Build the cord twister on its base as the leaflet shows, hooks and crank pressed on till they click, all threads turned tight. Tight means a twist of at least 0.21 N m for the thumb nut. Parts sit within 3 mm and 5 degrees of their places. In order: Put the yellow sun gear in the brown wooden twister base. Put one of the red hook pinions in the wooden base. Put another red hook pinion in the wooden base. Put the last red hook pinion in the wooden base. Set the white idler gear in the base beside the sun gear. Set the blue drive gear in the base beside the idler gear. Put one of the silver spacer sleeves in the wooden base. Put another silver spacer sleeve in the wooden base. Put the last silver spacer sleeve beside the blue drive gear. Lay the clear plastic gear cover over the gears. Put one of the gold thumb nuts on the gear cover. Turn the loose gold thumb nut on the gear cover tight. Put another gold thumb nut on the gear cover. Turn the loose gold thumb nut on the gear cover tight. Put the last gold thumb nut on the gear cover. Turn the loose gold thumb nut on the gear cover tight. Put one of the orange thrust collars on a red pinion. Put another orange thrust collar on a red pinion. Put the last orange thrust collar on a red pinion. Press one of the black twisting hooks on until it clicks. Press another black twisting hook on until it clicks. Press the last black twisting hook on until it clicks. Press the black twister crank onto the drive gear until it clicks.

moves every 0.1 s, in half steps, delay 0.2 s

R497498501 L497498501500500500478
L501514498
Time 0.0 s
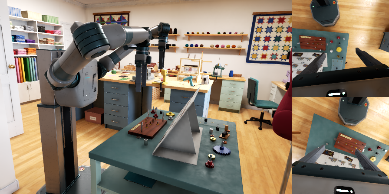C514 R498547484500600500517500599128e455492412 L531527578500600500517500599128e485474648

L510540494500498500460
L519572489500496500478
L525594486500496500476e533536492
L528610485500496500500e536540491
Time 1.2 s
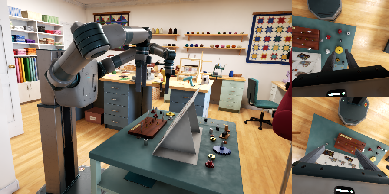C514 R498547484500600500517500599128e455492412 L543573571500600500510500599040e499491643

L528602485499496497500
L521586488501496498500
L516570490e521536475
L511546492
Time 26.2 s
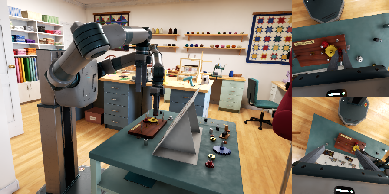C514 R498547484500600500517500599128e455492412 L522596530500600500540500592017e512500609

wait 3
L499502502
L499506502
L499508502
L499508502
L498510504
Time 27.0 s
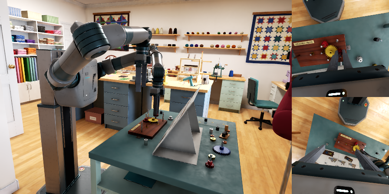C514 R498547484500600500517500599128e455492412 L523597530500600500539500592017e512500609

L498510504
L497510501
L499512502
L499512502
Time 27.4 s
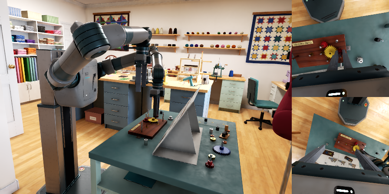C514 R498547484500600500517500599128e455492412 L523599530500600500540500592017e512501609

L499510502
hold
hold
hold
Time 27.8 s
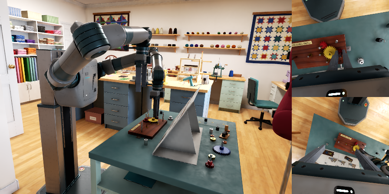C514 R498547484500600500517500599128e455492412 L523601530500600500540500592017e513503609

L499506502
L499510502
L499510502
L499504502500500500514
hold
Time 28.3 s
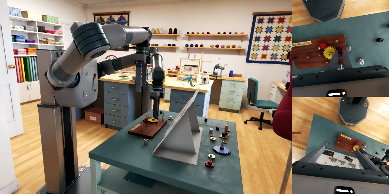C514 R498547484500600500517500599128e455492412 L523602530500600500540500592017e513504609

L497500501
hold
hold
hold
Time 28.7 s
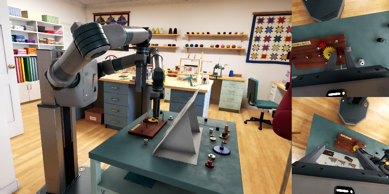C514 R498547484500600500517500599128e455492412 L523603530500600500539500592031e513504609

hold
R499494502 L499494502
R499486502e504492502 L499486502e500488496
R497476501e504480502 L499476502e500478496
R496466503e504470502 L497466501e502468496
R496460503e504462500 L497458501e502464496
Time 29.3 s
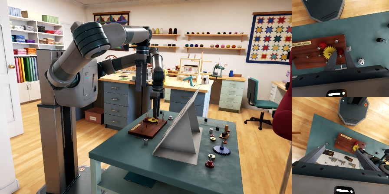C514 R498546484500600500517500599128e455492412 L523601530500600500539500592031e513503609

R499450502e504454502 L497450501e502456496
R499442502e504450502 L499442502e501450498
R497434501e503446504 L499434502e500446500
R496438503e503448504 L499438502e500448500
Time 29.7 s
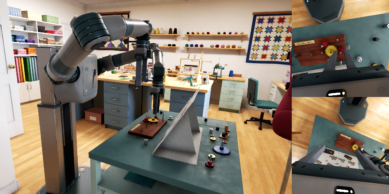C514 R498538484500600500517500599128e455485412 L523594530500600500540500592031e513496608

R496444503e504450502 L497444501e501452498
R497446501e504450502 L497446501e501454498
R499444502e504450502 L497444501e501452498
R499448502e504452502 L499448502e501454498
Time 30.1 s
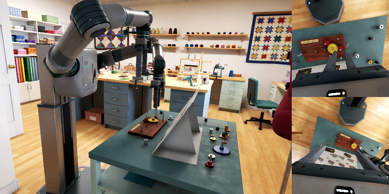C514 R498528484500600500517500599128e455475412 L523583530500600500539500592031e513486609

R496450503e504454502 L498452504e501456498
R496452503e504456500 L498454504e503458499
R497448501e504452500 L497448501e503454499
R499446502e504450502 L497444501e502452496
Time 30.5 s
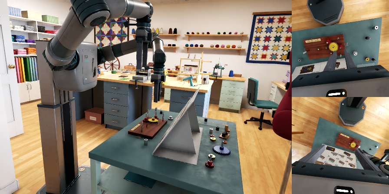C514 R498519484500600500517500599128e455466412 L523574530500600500540500592031e512477609

R497446501e504452502 L497446501e501452498
R496450503e504454502 L499450502e501456498
R496450503e504456502 L499450502e501458498
R498452504e504456502 L499452502e501458498
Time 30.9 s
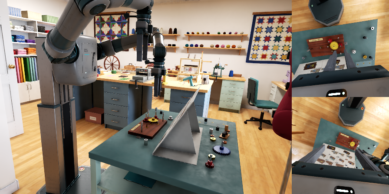C514 R498509484500600500517500599128e455457412 L523565530500600500540500592031e513468609

R499452502e504456502 L497452501e501458498
R499452502e504456502 L496452503e503458499
R497452501e504456500 L496452503e504458497
R496446503e504452502 L498446504e503454499
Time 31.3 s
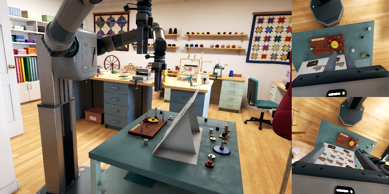C514 R498501484500600500517500599128e455448412 L523557530500600500539500592031e512460609

R496448503e504452502 L499448502e502454496
R496448503e504452502 L499448502e502454496
R496448503e504452502 L497448501e502454496
R499448502e504452502 L497448501e502454496
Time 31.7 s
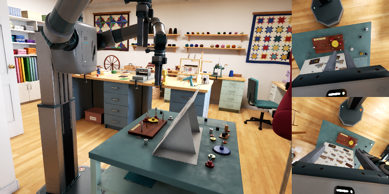C514 R498492484500600500517500599128e455439412 L523548530500600500540500592031e513451609

R499448502e504454502 L497448501e501456498
R499452502e504456502 L496452503e501458498
R496454503e504458500 L496454503e503460499
R496450503e504456500 L498450504e504456497
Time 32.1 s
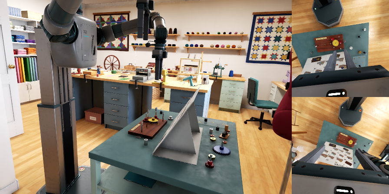C514 R498483484500600500517500599128e455431412 L523539530500600500540500592031e512442609

R496450503e504454500 L499450502e504454497
R496452503e504454500 L499452502e503456495
R496462503e504458500 L497462501e504462496
R497472501e504470500 L497472501e504474496
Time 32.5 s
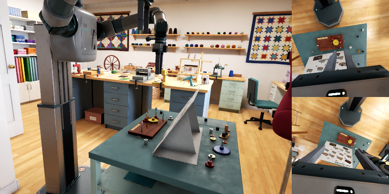C514 R498475484500600500517500599128e455422412 L523531530500600500539500592031e513433609

R499482502 L497482501
hold
hold
hold
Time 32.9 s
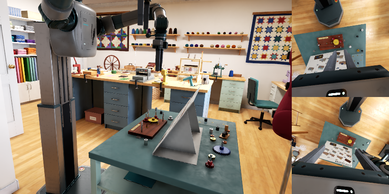C514 R498471484500600500517500599128e455416411 L523526530500600500539500592031e513427608

hold
R479510483500504500492 L489498530
R462524463500508500484 L481498560
R444540441500514500500 L473500589
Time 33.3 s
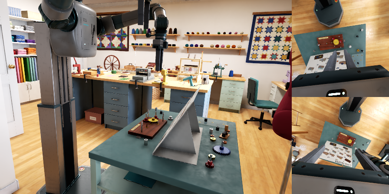C514 R498471484500600500517500599124e455416412 L523526530500600500540500592031e513427608

R436548432498516499492e437538433 L468500605e482492594
R427554421498518499500e424544429 L464500616e475492604
R425558418500518500492e415550429 L463500624502498501500e469494612
R422560414500518500500e406558429 L461502628e463502618
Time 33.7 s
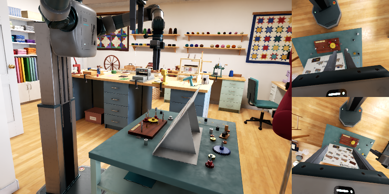C514 R489478473500600500525500597104e447421402 L519527545500600500540500592031e511426621

R422560414499518502492e402562433 L461502628502498501500e457506622
R422560414499518502500e396564439 L463502627e449510620
R422562414499520502492e391568446 L463502627502498501500e443512619
R422562414499520502500e383570453 L464504621e440522615
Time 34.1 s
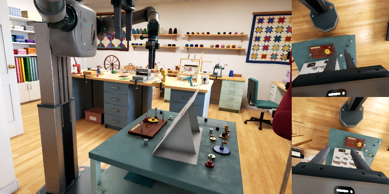C514 R476489457501600500536500593088e430430389 L512527567500600500539500592031e504425642

R422560414499518502492 L467502611e439544613
R422560414497518501500 L471506595502498501500e444552599
R423560412498518499492 L477508578e451540576
R423562412498520499500 L484506550
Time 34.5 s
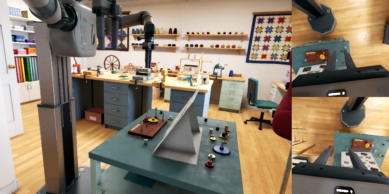C514 R462501442500600501547500588072e409443380 L506528588500600500538500593031e493429664

R423562412500520500492
R423560412499520502500
R425560413499518502492
R427556417497518501500
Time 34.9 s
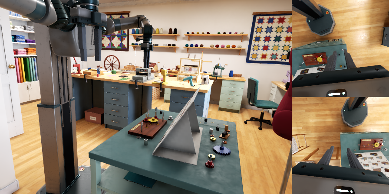C514 R449512426501600501557499582056e383457377 L504529596500600500537500593031e486435675

R432552426497516501492e389550530
R440544437497514501500e411542530
R452536449498512499500
R470524467
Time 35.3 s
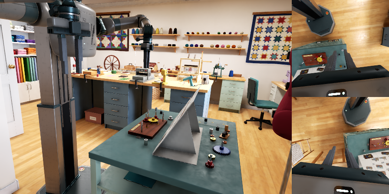C514 R437522411500600501565500576040e360467382 L504529596500600500537500593031e486434675

hold
hold
hold
hold
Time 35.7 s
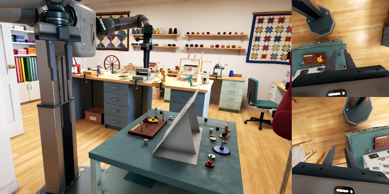C514 R432526406501600500568499573040e350472386 L504529596500600500537500593031e486435674

hold
hold
R496496503
R496494504 L498498504
hold
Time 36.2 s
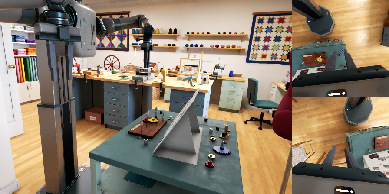C514 R432526406500600500568500573040e350472386 L504529596500600500537500593031e486435674

hold
L496500503
hold
hold
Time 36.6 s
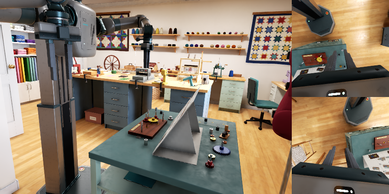C514 R432526406500600500568500573040e350472386 L504529596500600500537500593031e486435675

B500500502
B501500509
B501501519
B502502530
B503502540
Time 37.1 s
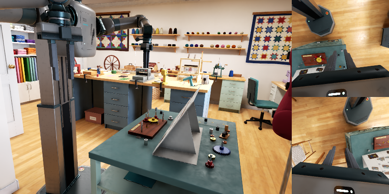C514 R434526407500600500567500574040e352472385 L503529598500600500536500593031e485435676

B504503549
B504503558
B504504565
L496498503 B504504571
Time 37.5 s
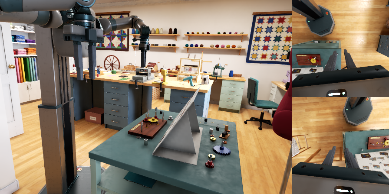C514 R453526415500600500557500582040e372472383 L497529614500600500523500597031e471435687

B505504575
B505504579
B505505580
B505505580
